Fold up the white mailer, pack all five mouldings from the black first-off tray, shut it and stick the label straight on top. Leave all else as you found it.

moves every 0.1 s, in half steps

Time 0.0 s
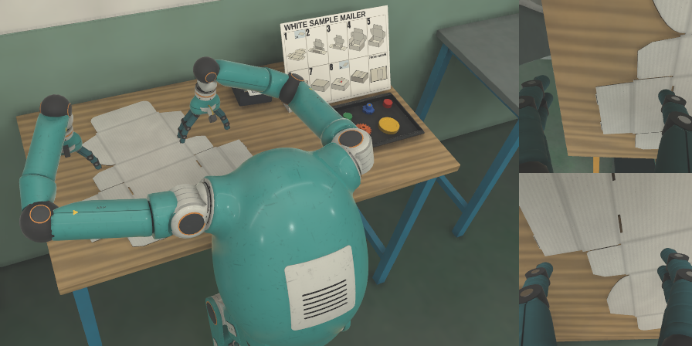C548 R487806559500600501408500460126t500425646i512574647m488574647e551779582 L398806511500600501592500540126t500575645i512426647m488426647e403766438

hold
B498502501
B494507504
B488514509
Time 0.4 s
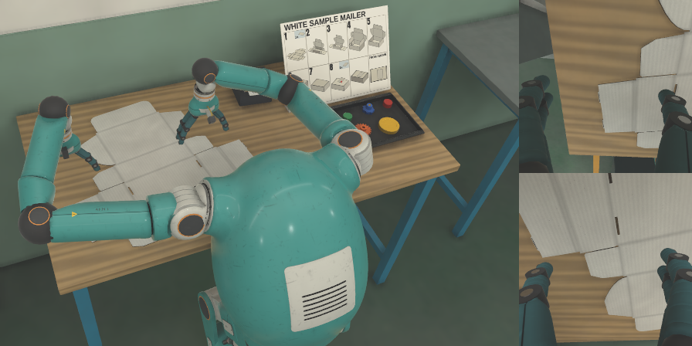C548 R485807557500600500409500459126t500425646i512574647m488574647e550779580 L396806508499600500591500541126t500575645i512426647m488426647e403766436

B482520513
B477525516
B474529518
B471532520
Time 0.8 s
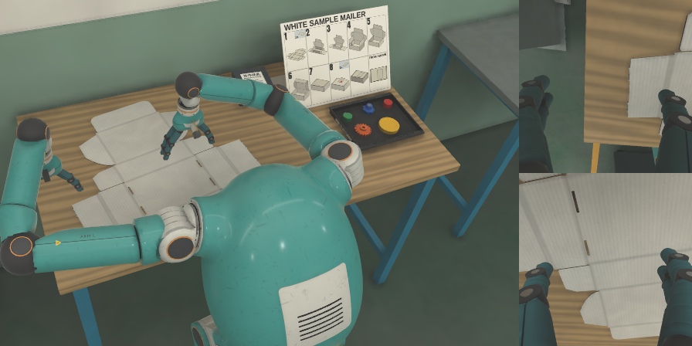C548 R474806539500600501411500455126t500425646i512574647m488574647e539779567 L388806486499600501589500546126t500575645i512426647m488426647e399766416

B470533521
B470533521
B472531520
B475528518
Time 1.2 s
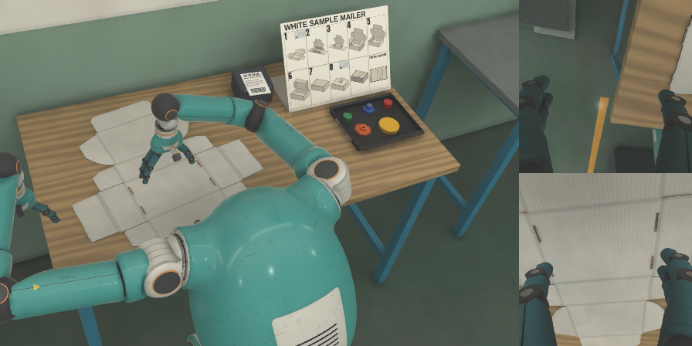C548 R462806517500600501414500449126t500425646i512574647m488574647e525779549 L379806458500600501586500551126t500575645i512426647m488426647e394766389

B479523515
B483518512
B489512508
B495505504
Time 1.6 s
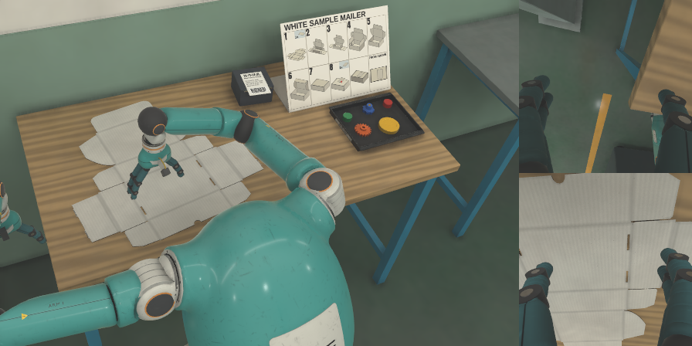C548 R457806505500600501416500446126t500425646i512574647m488574647e517779538 L376806443500600501584500554126t500575645i512426647m488426647e393766373

hold
hold
hold
hold
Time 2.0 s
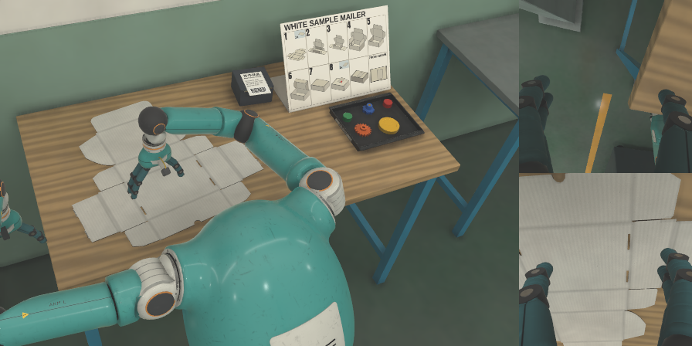C548 R457806506500600501416500446126t500425646i512574647m488574647e517779538 L376806444499600501584500554126t500575645i512426647m488426647e393766373

hold
R500492500e500492500 L500492500e500494500
R500476500e502476498 L500476500e502480500
R500460500502500502500e503462493 L500460500502500502500e502464498
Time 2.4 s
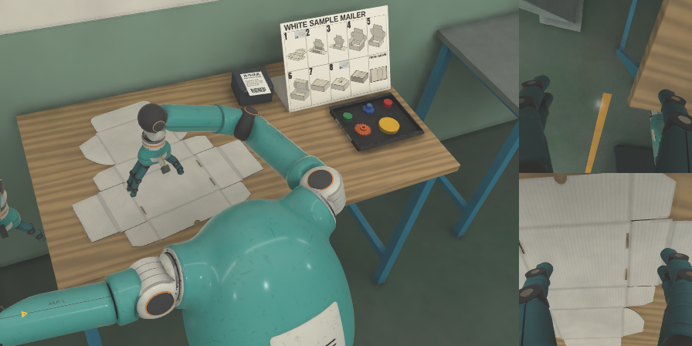C548 R457802506500600501416500446126t500425646i512574647m488574647e517776537 L376802444499600501584500554126t500575645i512426647m488426647e393764373

R500448500e504452491 L500448500e503448497
R500446500e504448491 L502446500e505438497
R500454500500500500500e504454491 L500454500e505438497
R500460500e506458490 L500460500e507440494
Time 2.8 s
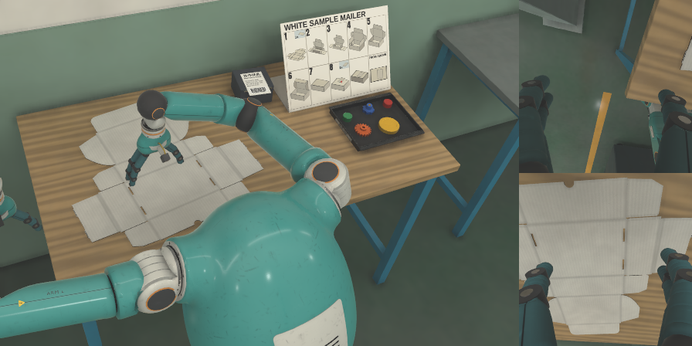C548 R457791506499600502416500446126t500425646i512574647m488574647e518766535 L376791444499600502584500554126t500575645i512426647m488426647e394752372

R500462498e508458488 L500462500e509436494
R500460498e510454488 L500460500e513420493
R500462500e511456485 L500462500502500502500e517408492
R502466500e513458483 L500466498e507442494
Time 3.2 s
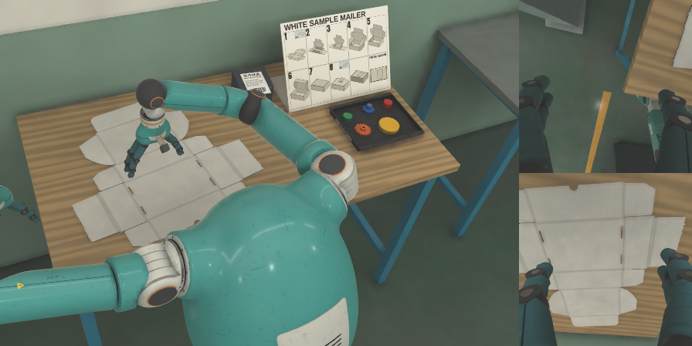C548 R457783505499600502416500446126t500425646i512574647m488574647e520756532 L376782443498600502584500554126t500575645i512426647m488426647e397735371

R500476500e516462480 L500476500500500498500e495486503
R498496500498500498500e513480483 L500494502497500497500e490510510
R498508502e506500490 L498506502e493512508
L500510500e498506502
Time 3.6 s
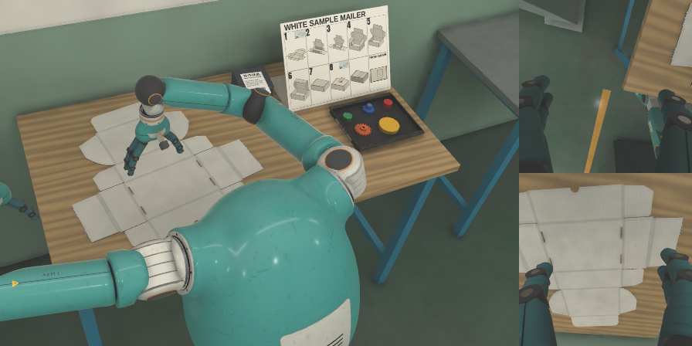C548 R457782506500600501416500446126t500425646i512574647m488574647e522751529 L376781444500600501584500554126t500575645i512426647m488426647e396734372

Le500500500
hold
hold
hold
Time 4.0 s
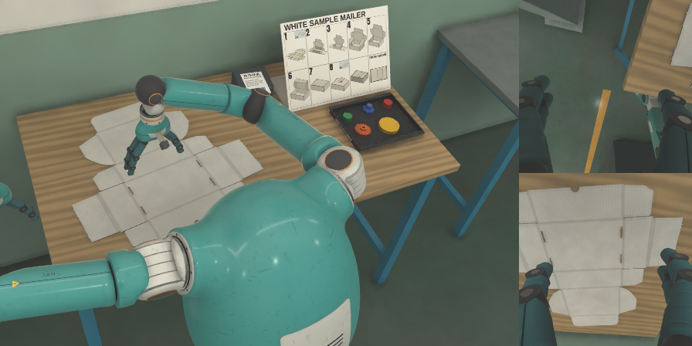C548 R457782506500600501416500446126t500425646i512574647m488574647e522752529 L376781444500600501584500554126t500575645i512426647m488426647e396734372

hold
hold
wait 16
R498502500500502502500
R493504504503506503500
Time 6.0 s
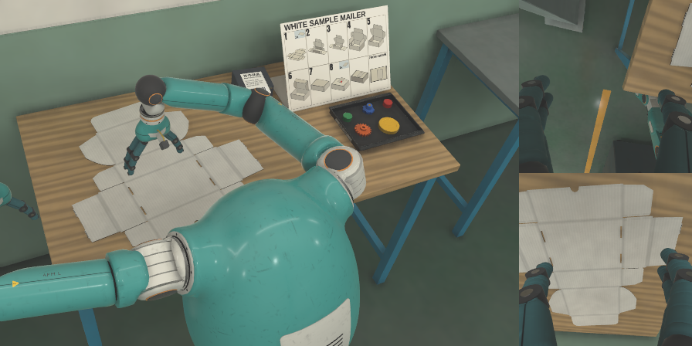C548 R456782506499600501415500447126t500425646i512574647m488574647e522752529 L376781444500600501584500554126t500575645i512426647m488426647e396734372

R490508508505510505500
R484510512506514507500
R481512515507518511500
R476514520509522514500
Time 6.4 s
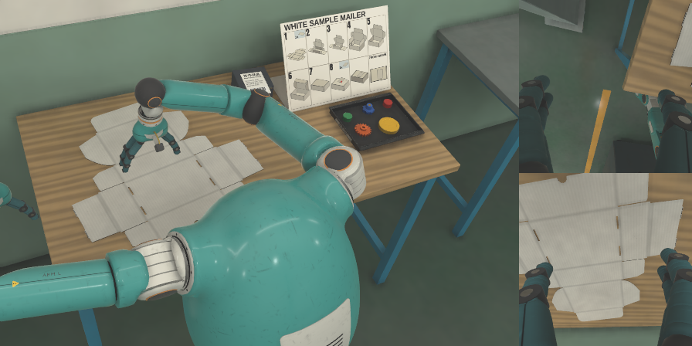C548 R453784508494600506410497456126t500425646i512574647m488574647e522753529 L376781444500600501584500554126t500575645i512426647m488426647e396734372

R473516524510524518500
R469518527511528520500
R466518530513530522500
R462516533514532526500
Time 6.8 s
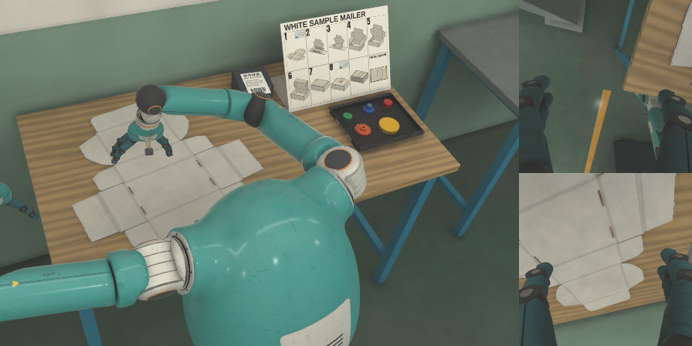C548 R446787515482597517404487474126t500425646i512574647m488574647e523755529 L376781444500600501584500554126t500575645i512426647m488426647e396734372

R459512536513534532500
R457510538514534536500
R456506541515532540500
R455502539513532542500
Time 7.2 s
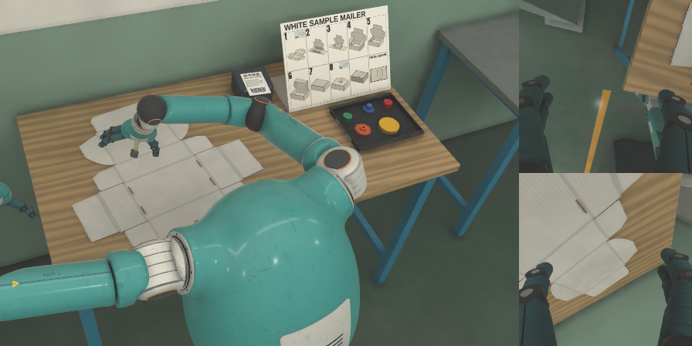C548 R436789523464587533407463496126t500425646i512574647m488574647e524760529 L376781444500600501584500554126t500575645i512426647m488426647e396734372

R455498539512530546500e509522502
R454492535513528550500e511520502
R456484532512524553500e512524499
R458476524510518555500e512526499
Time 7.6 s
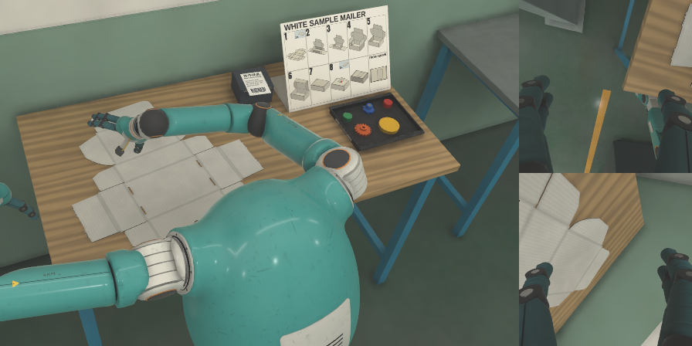C548 R426787532444566550427432509126t500425646i512574647m488574647e526764529 L376781444499600501584500554126t500575645i512426647m488426647e396734372

R460476515509514557500e514528499
R462470504507508558500e514528499
R466464493505500560500e514528499
R471464480505494558500e516530498
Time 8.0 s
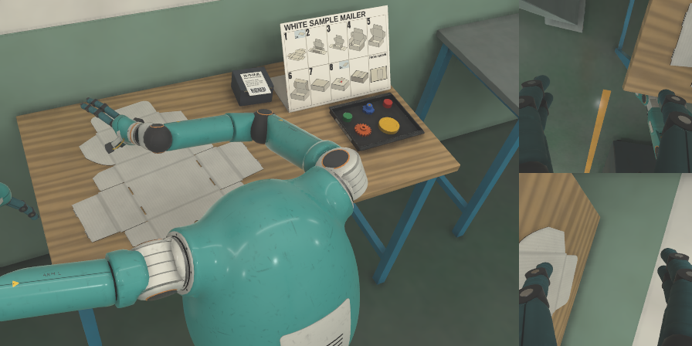C548 R417780533425534557464407509126t500425646i512574647m488574647e529770529 L376781444500600501584500554126t500575645i512426647m488426647e396734372

R476464466502486557500e516528497
R479464451502478555500e518528496
R484468438503470551500e518528496
R488472427506460544500e521520502
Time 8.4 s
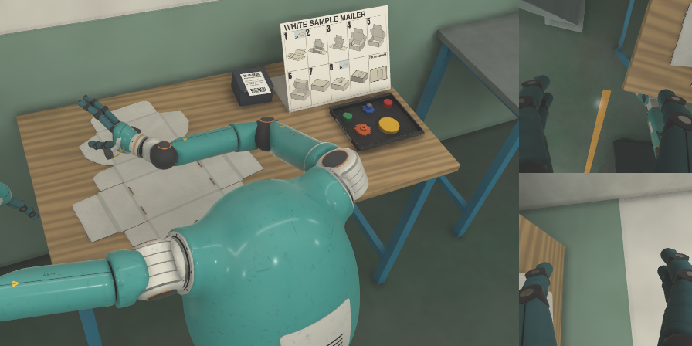C548 R412771522410500544503400505126t500425646i512574647m488574647e532776528 L376781444500600501584500554126t500575645i512426647m488426647e396734372

R490482428513452530500e523504509
R491496443523450513500e523488520
R492510465532452497500e522472526
R498524484536456486500e523462530
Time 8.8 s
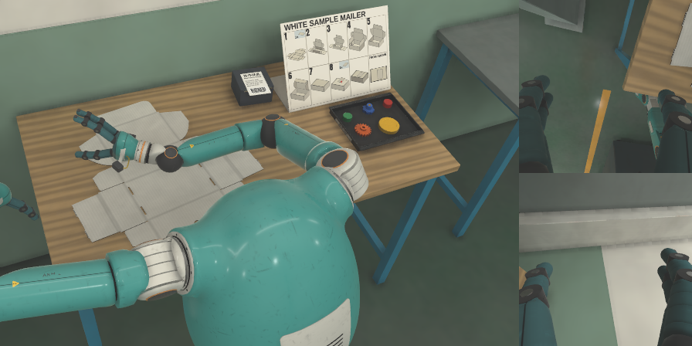C548 R409770508401486507514401493126t500425646i512574647m488574647e537774531 L376781444500600501584500554126t500575645i512426647m488426647e396734372

R506532501536460480500e523454530
R515544513535464474500
R523550521534466470500
R534556531533470466500
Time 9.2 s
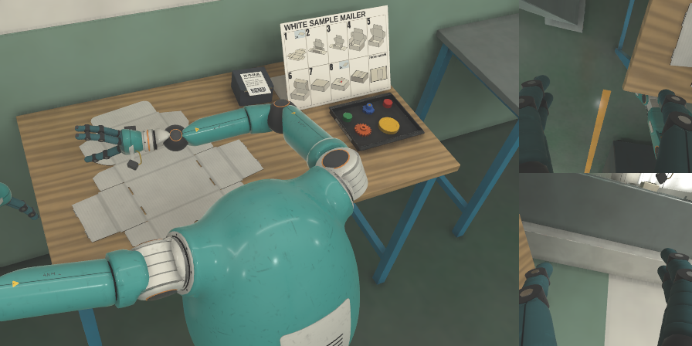C548 R413779510403506479501405469126t500425646i512574647m488574647e542765537 L376781444500600501584500554126t500575645i512426647m488426647e396734372

R544558541533474462500e523448521
R552558552530478459500e523450520
R561558562527482457500e522456516
R569554569525484456500e523458513
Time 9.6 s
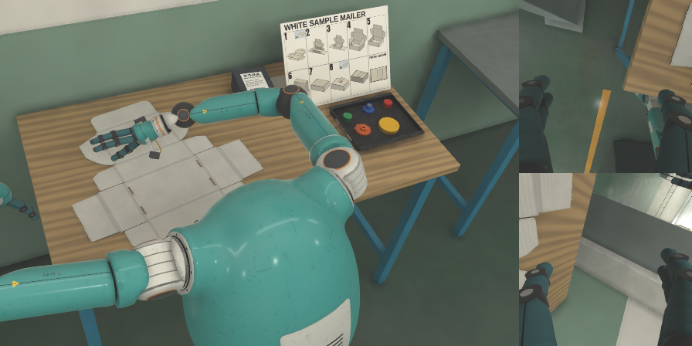C548 R424794521414540468481417447126t500425646i512574647m488574647e548756542 L376781444500600501584500554126t500575645i512426647m488426647e396734372

R574546574523488456500e521456512
R578542577521492456500e521460512
R583534580519496457500e523462509
R587524577517498457500e522466505
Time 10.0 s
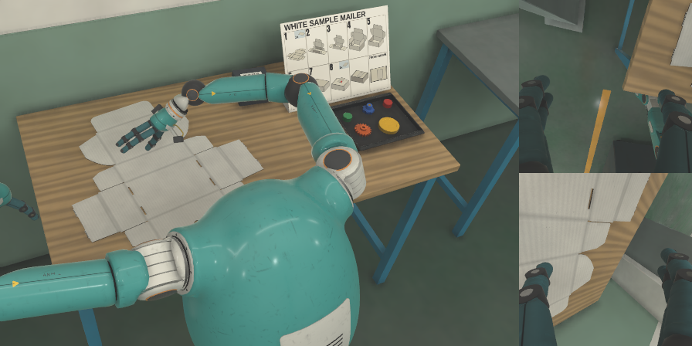C548 R442803538434570473460437433126t500425646i512574647m488574647e553747544 L376781444500600501584500554126t500575645i512426647m488426647e396734372

R588516575516500460500e521466503
R587512571512504462500e519470504
R585506567511504465500e517474504
R581500562511504465500e515474503
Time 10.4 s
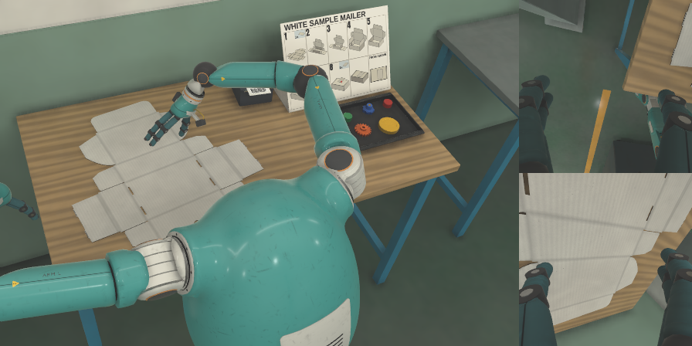C548 R462806554457588482444458429126t500425646i512574647m488574647e558741545 L376781444500600501584500554126t500575645i512426647m488426647e396734372

R576496555509506467500e513478501
R570492550508506472500e514478499
R564492541507506476500e512482499
R557490535505506478500e510486500
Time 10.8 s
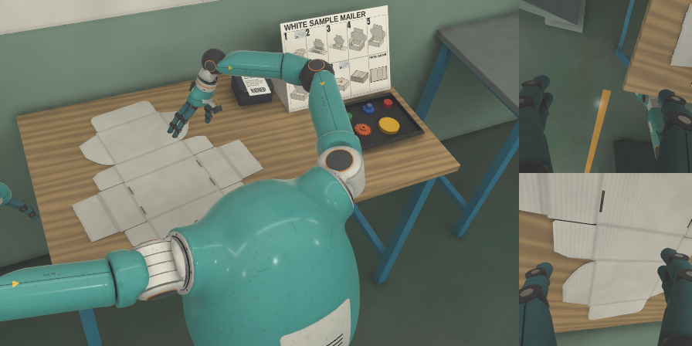C548 R478805565476596489433475430126t500425646i512574647m488574647e561736545 L376781444499600501584500554126t500575645i512426647m488426647e396734372

R547490528504506481500
R538492522503504485500
R530494516502504489500
R521496512503504493500
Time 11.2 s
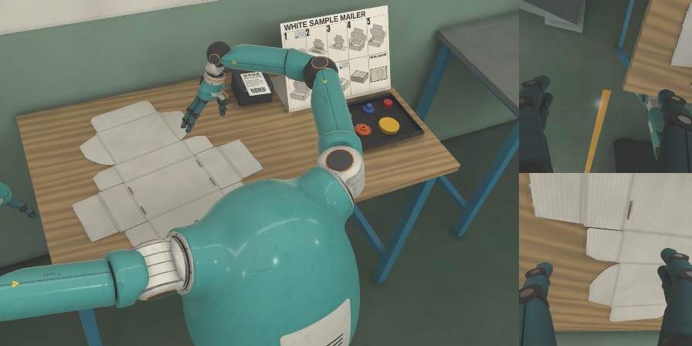C548 R488803570486599492428484432126t500425646i512574647m488574647e563734545 L376781444500600501584500554126t500575645i512426647m488426647e396734372

R511496506501502496500
hold
R500500500
hold
hold
